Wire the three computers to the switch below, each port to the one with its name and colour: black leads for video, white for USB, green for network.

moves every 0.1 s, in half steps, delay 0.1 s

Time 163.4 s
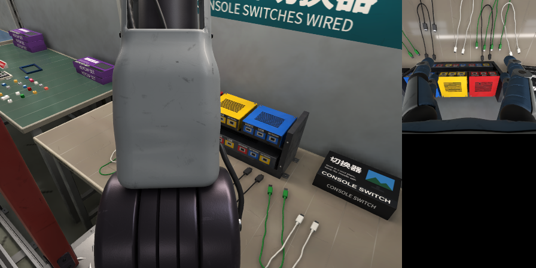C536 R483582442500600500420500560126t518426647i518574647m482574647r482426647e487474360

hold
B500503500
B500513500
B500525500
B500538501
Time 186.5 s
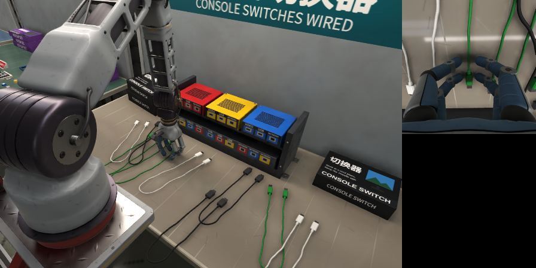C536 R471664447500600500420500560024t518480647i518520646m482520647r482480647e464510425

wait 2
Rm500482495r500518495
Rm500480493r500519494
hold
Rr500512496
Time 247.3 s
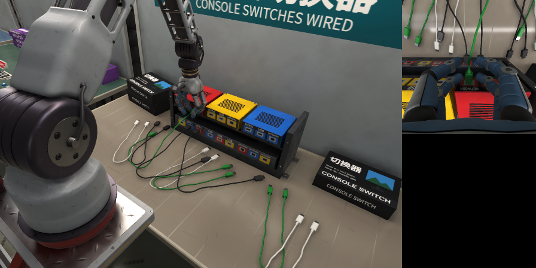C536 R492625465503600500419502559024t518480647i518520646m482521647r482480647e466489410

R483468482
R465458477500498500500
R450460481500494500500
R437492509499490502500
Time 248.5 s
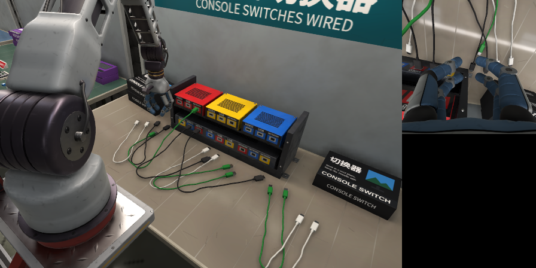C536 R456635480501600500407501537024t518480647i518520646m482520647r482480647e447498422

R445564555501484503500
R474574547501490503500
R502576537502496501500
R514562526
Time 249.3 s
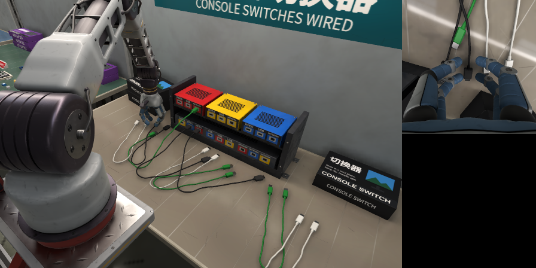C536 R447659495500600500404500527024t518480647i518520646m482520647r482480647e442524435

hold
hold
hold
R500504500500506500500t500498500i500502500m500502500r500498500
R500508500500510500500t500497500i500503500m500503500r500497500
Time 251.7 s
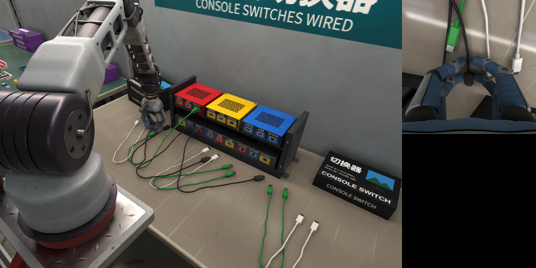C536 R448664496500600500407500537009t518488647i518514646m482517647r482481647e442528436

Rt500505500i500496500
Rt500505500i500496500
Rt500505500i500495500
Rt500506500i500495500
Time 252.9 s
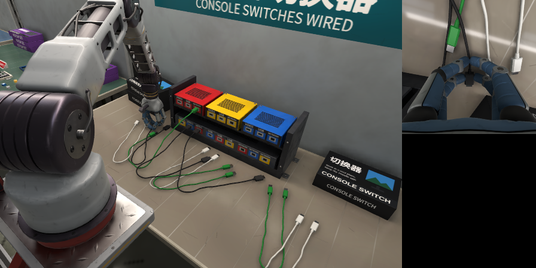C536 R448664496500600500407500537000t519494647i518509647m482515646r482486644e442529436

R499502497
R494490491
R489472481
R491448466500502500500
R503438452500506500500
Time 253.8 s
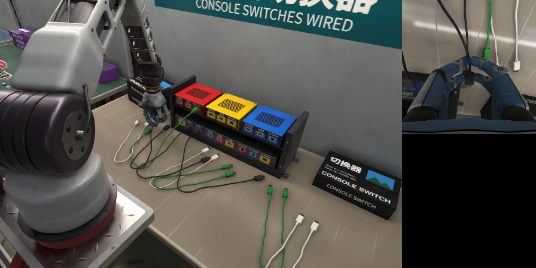C536 R455649481501600501411501546000t519494647i518509647m482515646r482486644e446510429

R574484453501516498500
R566496465499512497500
R545512489498508499500
R523522508
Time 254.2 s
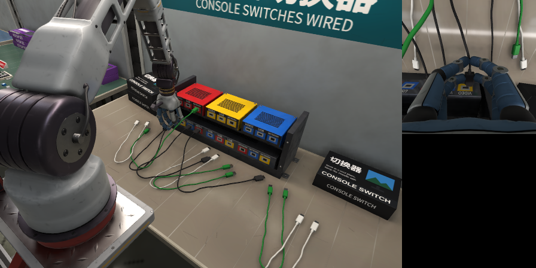C536 R470647472502600501417501556000t519494647i518509647m482515646r482486644e456503424

R508516510
R502504504
hold
hold
hold
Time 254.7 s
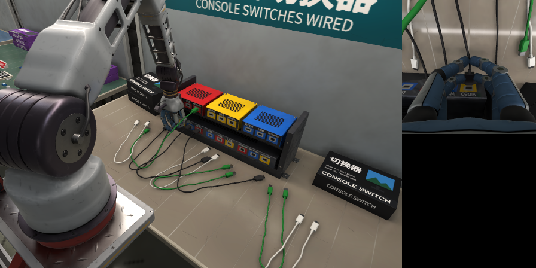C536 R472650473502600501417501556000t519494647i518509647m482515646r482486644e458507425

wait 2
R502504501
R502506504500502500500
R506504506
R506500506
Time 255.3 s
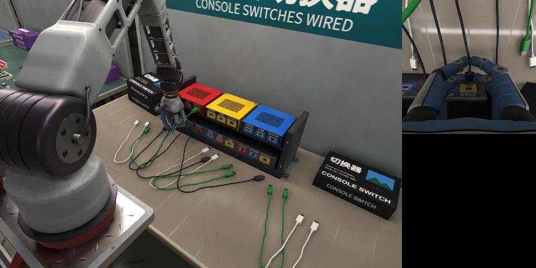C536 R472651474502600501418501557000t519494647i518509647m482515646r482486644e458507425

R506500506
R503500507
R504500505
R504500505
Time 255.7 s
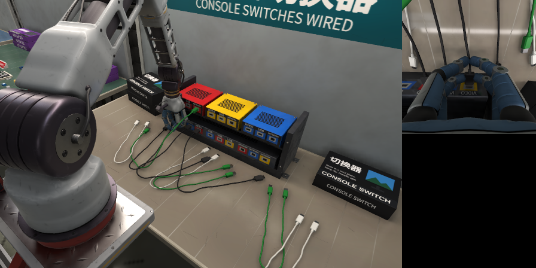C536 R473651475502600501418501557000t519494647i518509647m482515646r482486644e459508426

R504500505
R503500507
hold
R502500504
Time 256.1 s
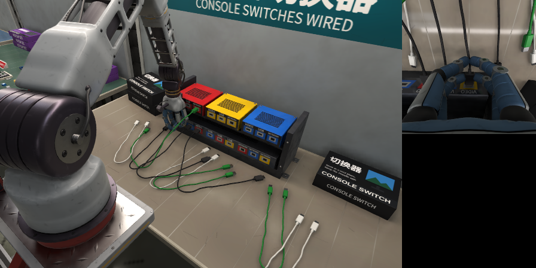C536 R474651476502600500418501557000t519494647i518509647m482515646r482486644e459509426

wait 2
R504500508
R506500509
R508500510
R508498513
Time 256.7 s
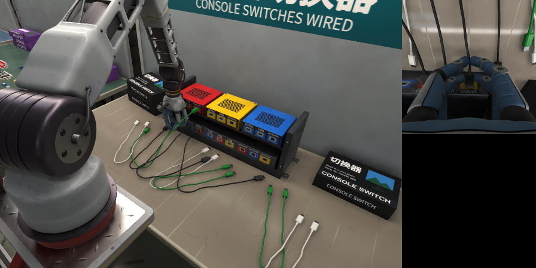C536 R474651476502600500418501557000t519494647i518509647m482515646r482486644e459509426

R510500514
R508500513
R508498513
R512498515
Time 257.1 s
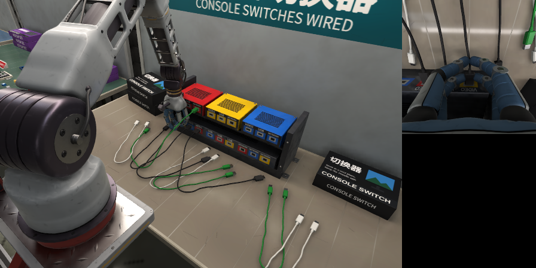C536 R475651477502600500418501557000t519494647i518509647m482515646r482486644e460510426

hold
hold
R509498515
Rm500448457
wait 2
R504498508t500538471i500450456m500451463r500546466
R501498503t500519487i500470480m500469483r500528485
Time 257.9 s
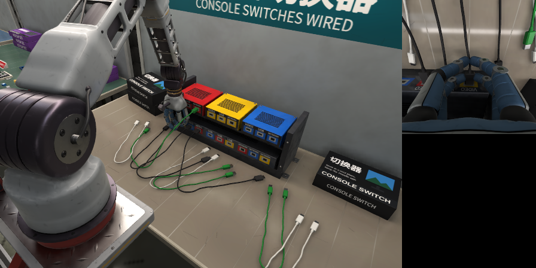C536 R475651477501600500418501557000t519494647i518509647m482516646r482486644e460510426

R500498500t500493498i500501497m500496498r500502500
Rt500483500i500514500m500507501r500491502
Rt500482500i500517500m500508500r500490502
Rt500488501i500515501m500507501r500491502
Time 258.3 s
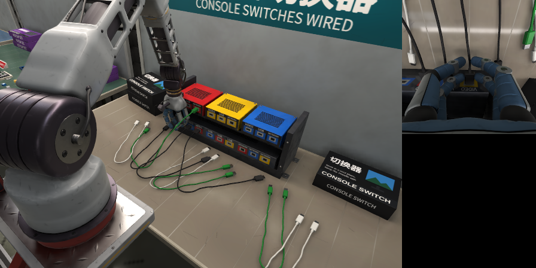C536 R475650477502600501418501557016t519483646i518515646m482519646r482481646e460509426

Rt500497500i500505500m500503500r500497500
Rt500501500r500499500
Rm500499500
Ri500499500
R498498499
R494484491
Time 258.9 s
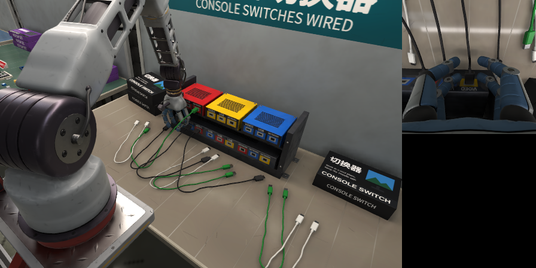C536 R475650477502600501418501557031t519476647i518524646m482523647r482477647e460509426

R488462485
R485432483r500501500
R487410484
R489396483
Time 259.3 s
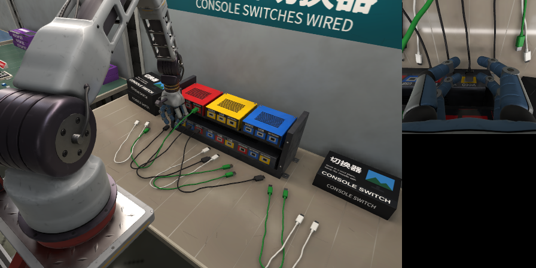C536 R473642474502600501418501557031t519476647i518523646m482523647r482477647e458501422

R493396481
R511404469500504500500
R536424456499508502500
R561464444499510502500
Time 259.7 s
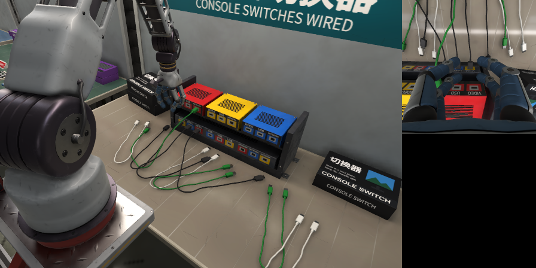C536 R472620469502600501418501558031t519477647i518523646m482523647r482477647e455485410

R577502438499514502500
R585522436500516500500
R588528436498516499500
R587530437498514499500
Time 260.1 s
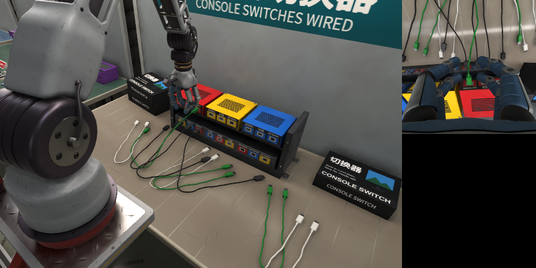C536 R488617456501600501425500566031t519477646i518523646m482523647r482477647e464480402

R585530436500514500500
R585528436500516500500
R586528434500516500500
R585530436500514500500
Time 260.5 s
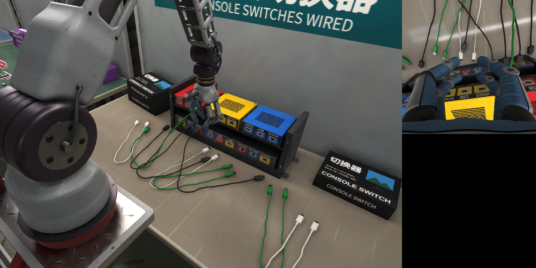C536 R506624442501600501433500574031t519477646i518523646m482523647r482477647e477482398

R585528436498514499500
R587528437498516499500
R585528436500516500500
R587528437500514500500
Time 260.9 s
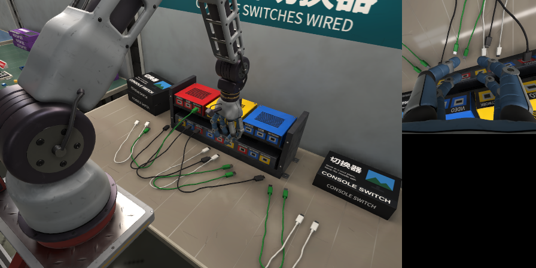C536 R525630428500600500441500581031t519477646i518523646m482523647r482477647e490487392

R584532438500514500500
R576548447500514500500
R563566458498512499500
R540584479498506499500
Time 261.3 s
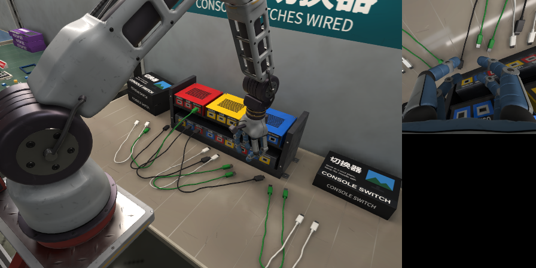C536 R543638415500600501451499587031t519477646i518523646m482523647r482477647e504494386

R519590496
R508574503
R503550502
R499524502
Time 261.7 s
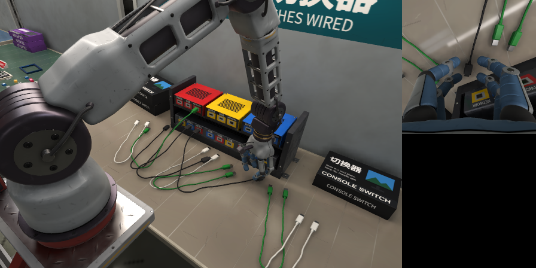C536 R549656412500600500453500588031t519477646i518523646m482523647r482477647e513509388

R499508502
hold
hold
hold
R500512500500502500500
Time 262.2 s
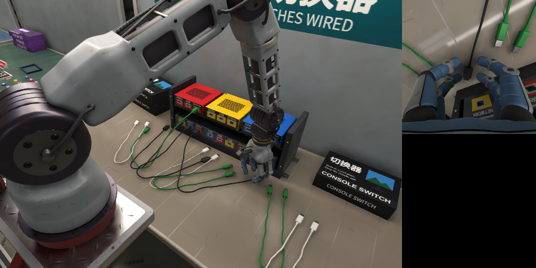C536 R549659412500600500453500588031t519477646i518523646m482523647r482477647e514511389

R500524500
R500528500500502500500
R498526499
R500516500
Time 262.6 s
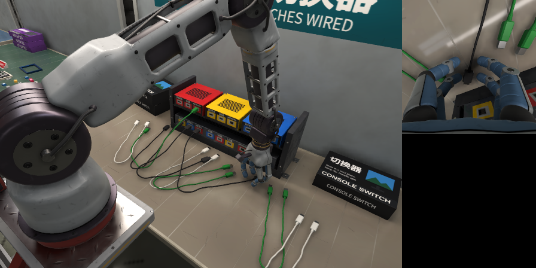C536 R549663412500600500454500589031t519477646i518523646m482523647r482477647e515515390

hold
Rr500499500
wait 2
R500506500t500503500i500497500m500497500r500503500
Rt500505500i500496500m500495500r500504500
hold
Rt500505500i500496500m500495500r500504500
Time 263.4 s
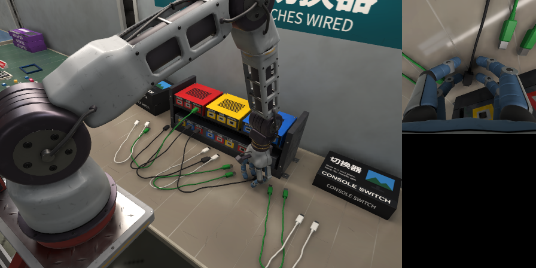C536 R549664412500600500454500589026t519479647i518521646m482520646r482480646e516516390

R498504499t500505500i500496500m500495500r500504500
Rt500505500i500496500m500495500r500504500
Rt500505500i500496500m500501500r500499500
Rt500505500i500496500m500501500
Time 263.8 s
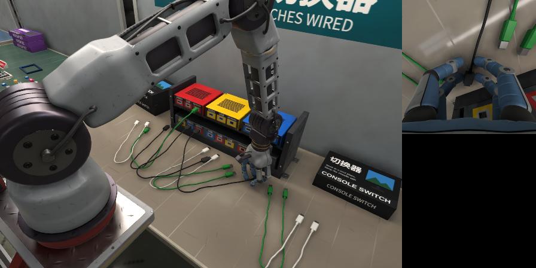C536 R549664412500600500454500589017t519484647i518516646m482518647r482482647e516516390

Rt500505500i500496500
Rt500505500i500496500
Rt500505500i500495500
Rt500505500i500495500
